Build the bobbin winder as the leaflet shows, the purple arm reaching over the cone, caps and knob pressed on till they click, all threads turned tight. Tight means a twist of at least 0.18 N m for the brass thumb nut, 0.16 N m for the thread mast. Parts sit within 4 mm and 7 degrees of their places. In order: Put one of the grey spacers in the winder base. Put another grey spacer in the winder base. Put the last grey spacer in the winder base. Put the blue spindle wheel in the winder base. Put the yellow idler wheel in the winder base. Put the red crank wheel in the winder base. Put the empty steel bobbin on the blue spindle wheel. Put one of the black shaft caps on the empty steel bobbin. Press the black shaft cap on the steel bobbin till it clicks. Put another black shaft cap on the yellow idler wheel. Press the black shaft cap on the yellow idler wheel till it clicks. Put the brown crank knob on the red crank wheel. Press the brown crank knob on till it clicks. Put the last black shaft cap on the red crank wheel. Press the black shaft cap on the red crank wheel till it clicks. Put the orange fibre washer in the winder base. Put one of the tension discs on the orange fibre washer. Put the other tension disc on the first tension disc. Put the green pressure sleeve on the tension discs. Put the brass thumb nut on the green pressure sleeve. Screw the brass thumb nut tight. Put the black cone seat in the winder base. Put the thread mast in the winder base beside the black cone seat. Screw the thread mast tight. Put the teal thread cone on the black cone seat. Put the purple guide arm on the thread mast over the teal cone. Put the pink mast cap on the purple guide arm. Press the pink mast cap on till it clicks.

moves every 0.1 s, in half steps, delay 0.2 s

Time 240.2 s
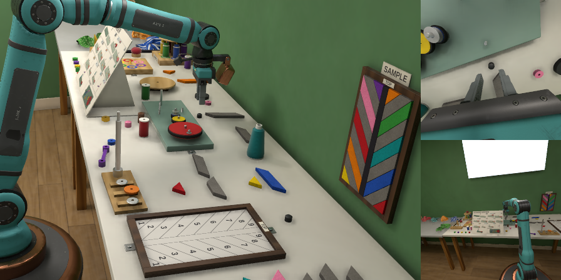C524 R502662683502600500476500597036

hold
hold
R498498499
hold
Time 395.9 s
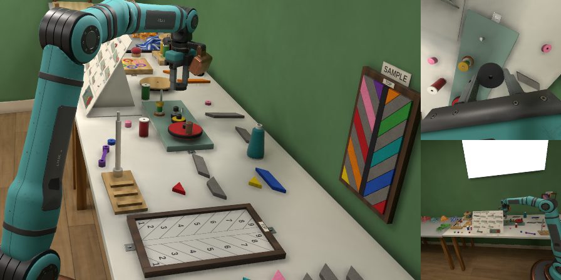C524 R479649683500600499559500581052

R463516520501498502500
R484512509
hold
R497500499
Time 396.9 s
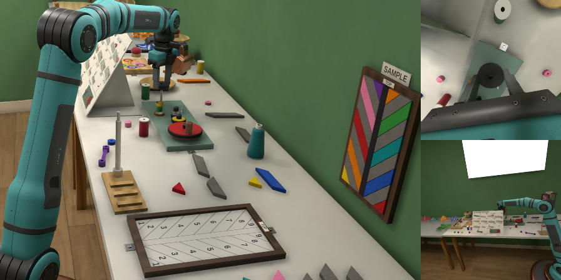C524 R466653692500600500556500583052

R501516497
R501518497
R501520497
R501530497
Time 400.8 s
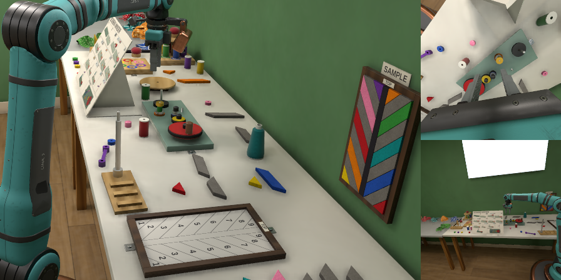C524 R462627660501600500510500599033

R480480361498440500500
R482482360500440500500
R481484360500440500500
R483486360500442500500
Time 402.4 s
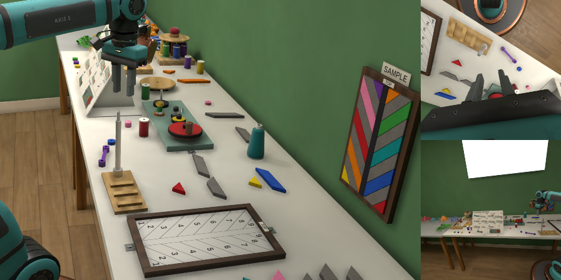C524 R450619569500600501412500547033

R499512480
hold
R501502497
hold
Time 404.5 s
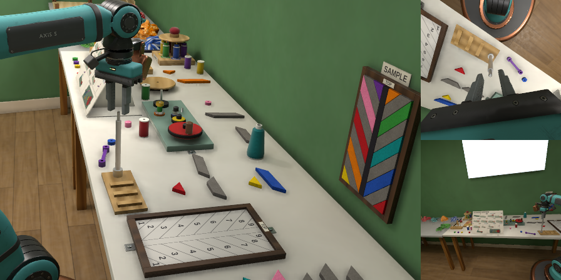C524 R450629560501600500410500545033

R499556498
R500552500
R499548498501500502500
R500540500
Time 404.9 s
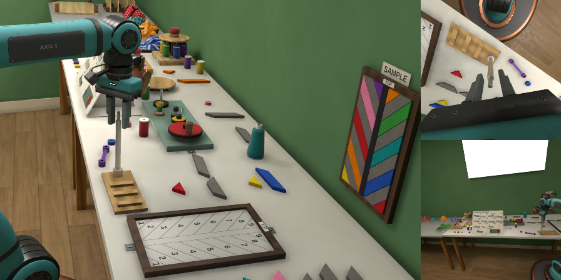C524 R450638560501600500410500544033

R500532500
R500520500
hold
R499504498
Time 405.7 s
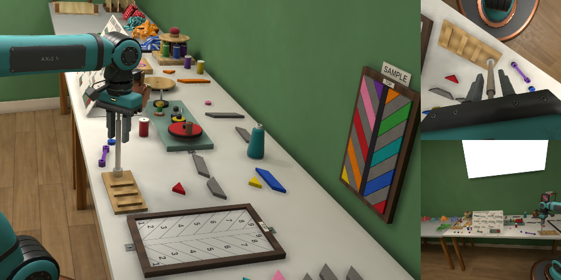C524 R450647560500600500410500544033

hold
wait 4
R497486499
R498468501500498500500
R500436504500494500500
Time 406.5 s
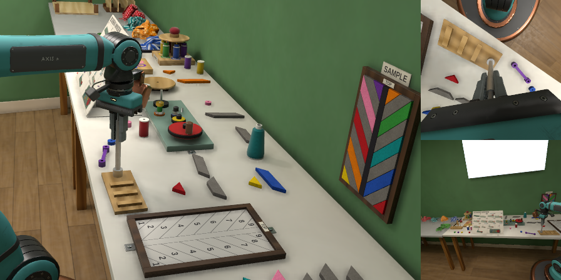C524 R450647560500600500410500544013

R504410513500486500500
R514396542500474500500
R521396574500462500500
R531416606500452500500
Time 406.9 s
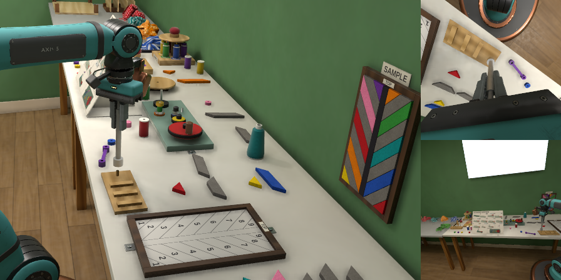C524 R450637561500600500409500541013

R535436623500446500500
R538458630500440500500
R538474633500438500500
R537484631502434500500
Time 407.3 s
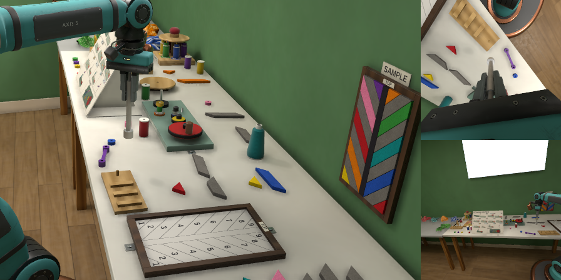C524 R455624577500600500401500515013

R537492629502434500500
R535496627502432500500
R536500626502432500500
R534502627500432500500
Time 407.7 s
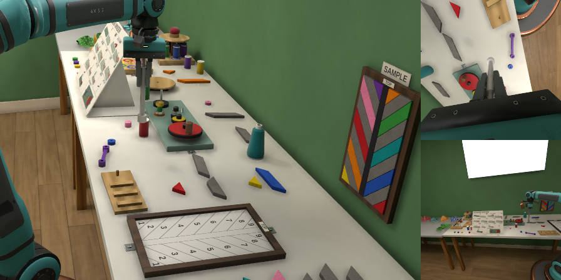C524 R461621599500600500402500479013

R534504626500432500500
R535506624500432500500
R537506624500432500500
R536506625503432500500
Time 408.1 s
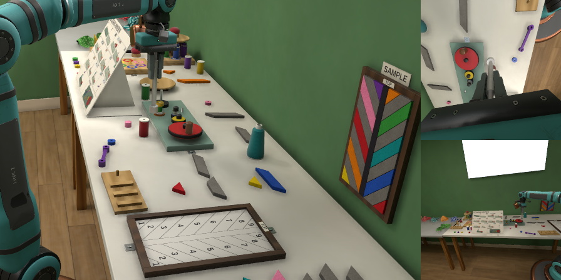C524 R467622620500600500417500444013

R538506627501432499500
R537506631501434499500
R537506632500436500500
R539510635500440500500
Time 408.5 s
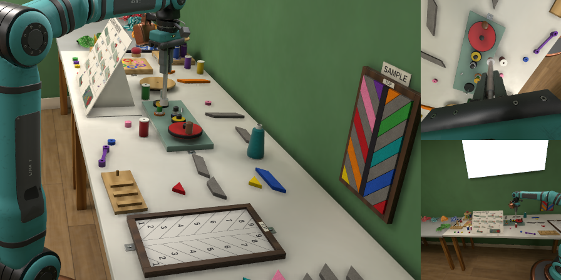C524 R473623640500600500445500417013

R540514634500444500500
R539524631502450499500
R535536621502458499500
R529548598502470500500
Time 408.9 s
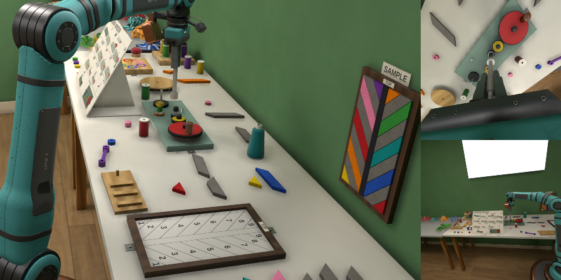C524 R480625662500600500476500403013

R521554574502480500500
R513548543
R506536520
R502520506
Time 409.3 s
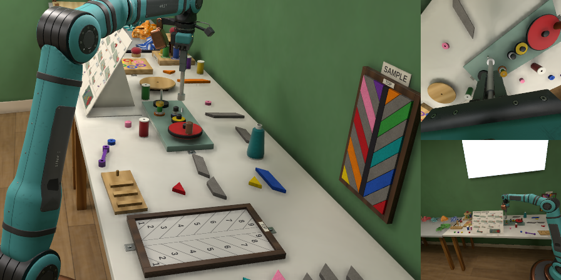C524 R485633679500600500493500400013

hold
hold
hold
hold
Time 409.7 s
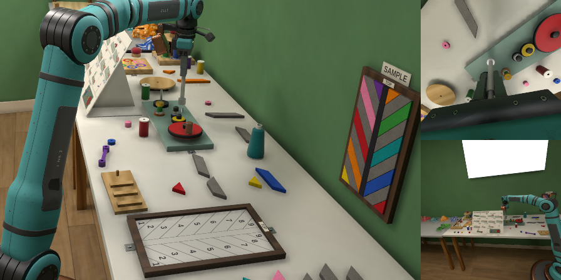C524 R485637681500600501494501400013

hold
hold
R500496496
hold
R500496494
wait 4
R502502498498500500500
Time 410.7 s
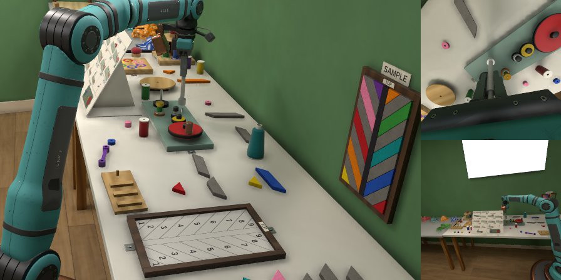C524 R485637680500600501494501400013

R504508498
R504510498
R502508498
R500506496
R500510496
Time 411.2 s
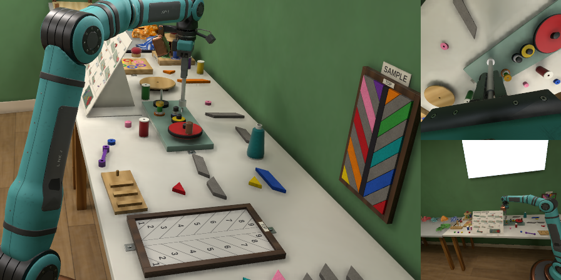C524 R486639680500600500494500400013

R500514498
R500516498
R500514498
R500510496
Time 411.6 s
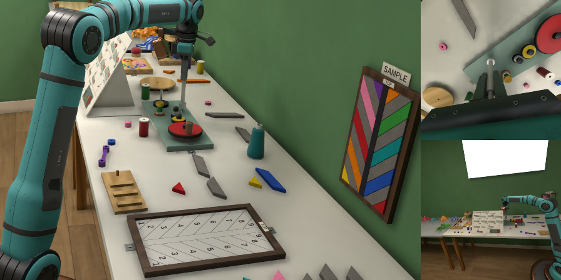C524 R486641680500600500494500400013

R500506496
hold
R500500498
hold
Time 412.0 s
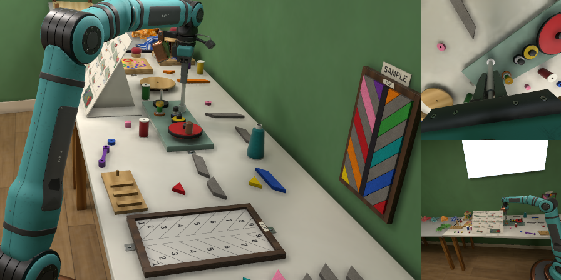C524 R486643680500600500494500400013

hold
R500500498500546500500
R500500498500590500500
R500500498500628500500
R500500498500640500500
R499500498500644500500
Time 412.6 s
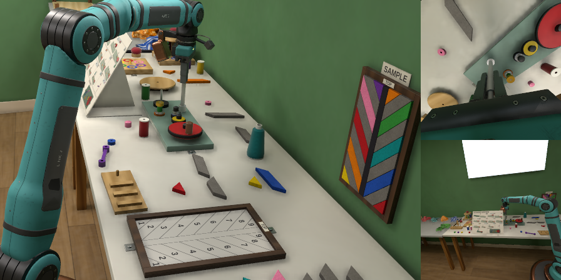C524 R486643680500600500476500403013

R499500498500646500500
R499500499500646500500
R499500497500646500500
R499500497500646500500
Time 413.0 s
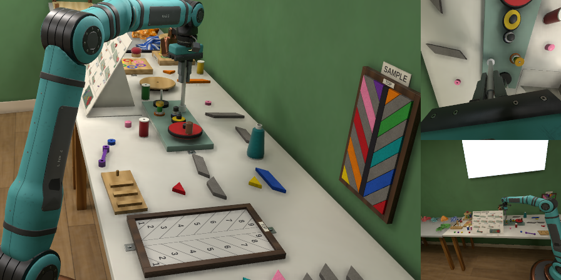C524 R486643680500600500414500449013

R500500498500646500500
R500500498500644500500
R499500498500644500500
R499500498500644500500
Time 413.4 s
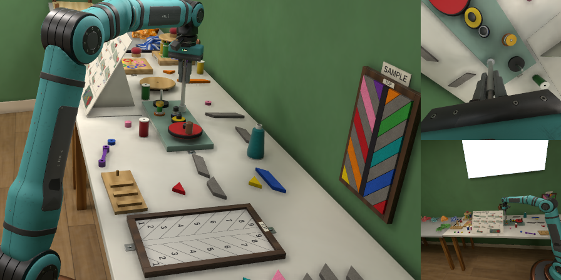C524 R486643680500600500404500527013

R500500497500646500500
R500500497500646500500
R499500497500646500500
R499500498500646500500
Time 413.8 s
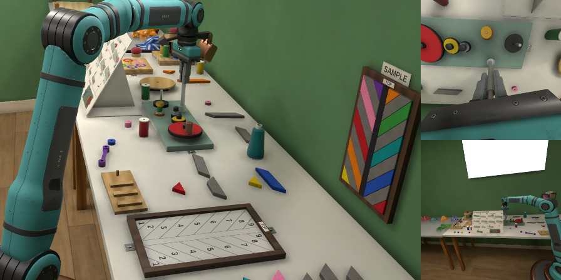C524 R486643680500600500452500588013

R498500498500646500500
R498500498500646500500
R499500498500644500500
R499500498500644500500
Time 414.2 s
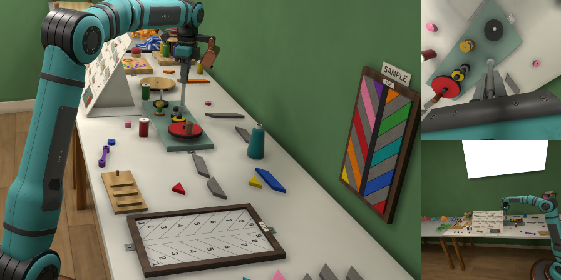C524 R486643680500600500531500595013

R499500498500644500500
R498500499500646500500
R498500499500644500500
R499500498500610500500
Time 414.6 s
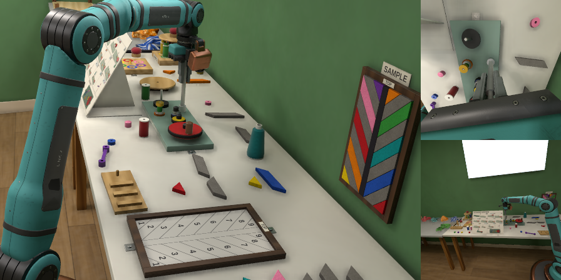C524 R486643680500600500590500544013

R498500498500566500500
hold
hold
hold
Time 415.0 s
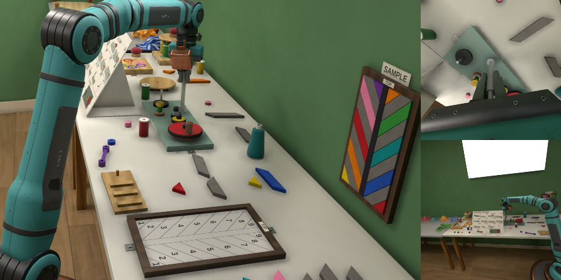C524 R486644680500600500598500480013

hold
R500500498500500500510
hold
R500500498
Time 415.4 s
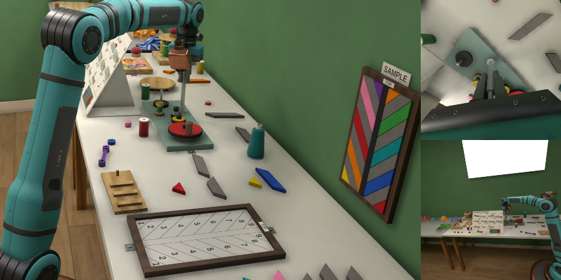C524 R486644680500600500597500476013

hold
R500496498500482500500
R500494498500442500500
R500492498500398502500
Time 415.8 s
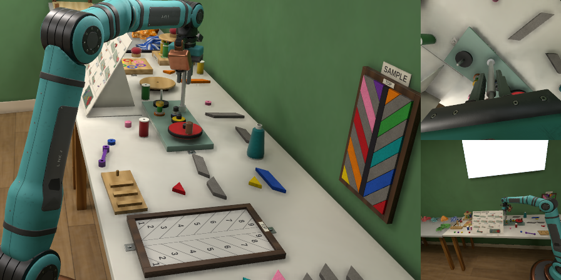C524 R486644680500600500597500476023

R500494498500370502500
R500494498500358500500
R500496498500356500500
R499496497500354500500
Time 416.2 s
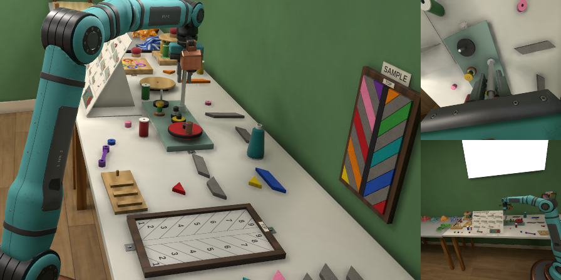C524 R486643680499600500596501529023

R499498497502354501500
R499498496501354501500
R500498496503354501500
R499496496502354499500
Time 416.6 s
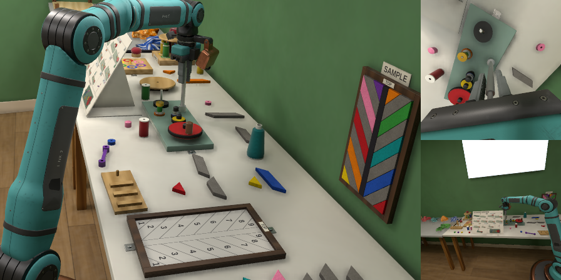C524 R486643680500600499544501590023

R500496498502354500500
R500496498500356500500
R501498498500356500500
R499498497500356500500
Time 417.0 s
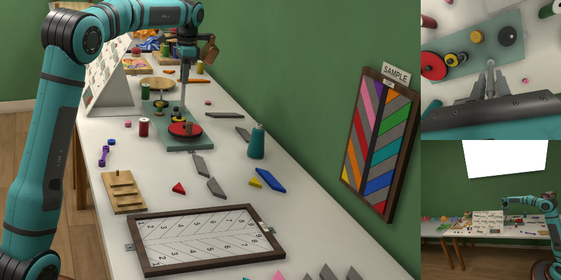C524 R486643680500600500465500594023

R500498497502354501500
R500496497501354502500
R501496497501354502500
R499496498500354500500
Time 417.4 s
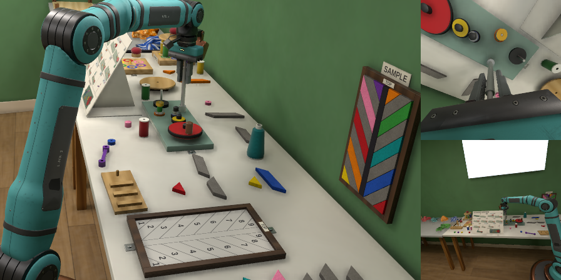C524 R486644680500600499408500539023

R500496496500354500500
R498498496500354500500
R499498496501356503500
R499498497501356503500
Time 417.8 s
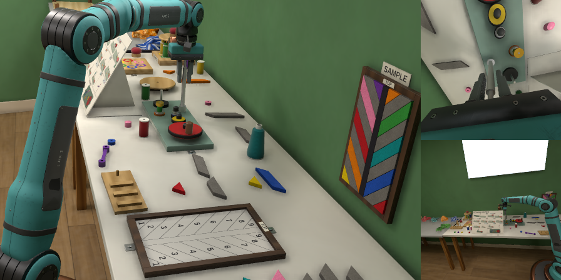C524 R486643680500600499409500460023

R501496498502356501500
R499496498500354500500
R499496498500354500500
R500496498500354500500
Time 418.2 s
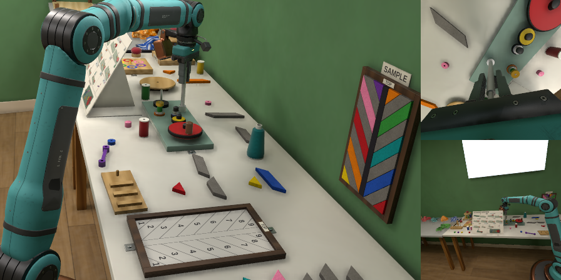C524 R486644680500600500466500406023

R500498498500354500500
R500498498500356500500
R499498497500388500500
R499496497500432500477
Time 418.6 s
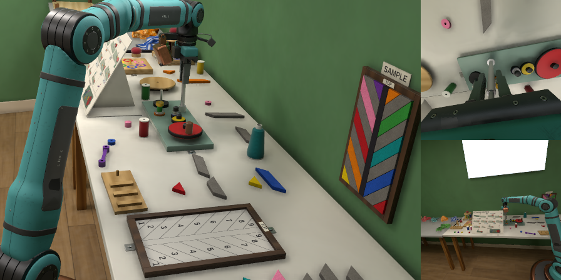C524 R486644680500600500546500411023

hold
R500496497500492500500
hold
R499496498500502500500
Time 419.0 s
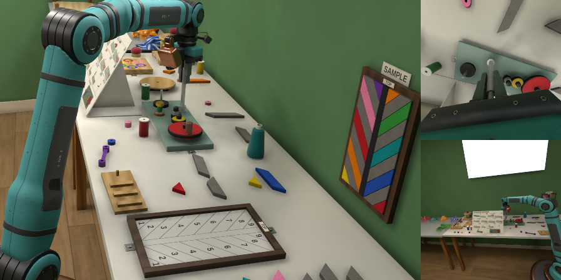C524 R486644680500600500577500436013

R499496498500532500500
R499496498500576500500
R499496498500616500500
R500496497500638500500
